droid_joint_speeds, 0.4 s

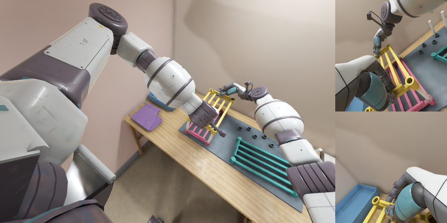R joints 73 10 -56 47 93 -41 16, 908 136 183, -22 77 -59, 97 22 -8, 4, tips 22 45 153, 31 70 154, 6 70 154. L joints 112 40 -126 127 28 -73 102, 598 110 192, 10 12 -99, -99 6 -9, 3, tips 21 -47 152, 29 -70 154, 6 -70 154. Torso joints 527. Base. Camera 143 45 760, 54 38 -75, 58 -82 0

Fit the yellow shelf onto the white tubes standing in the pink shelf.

[-0.04, -0.04, 0.03, -0.10, 0.03, 0.03, -0.11, 1.00, 0.000, 0.000, 0.000, 0.000, 0.000, 0.000, 0.000, 0.000, 0.000, -0.21, 0.03, 0.11, -0.06, -0.11, -0.03, -0.07, 1.00, 0.000, 0.000, 0.000, 0.000, 0.000, 0.000, 0.000, 0.000, 0.000, 0.002, 0.000, 0.000, 0.000]
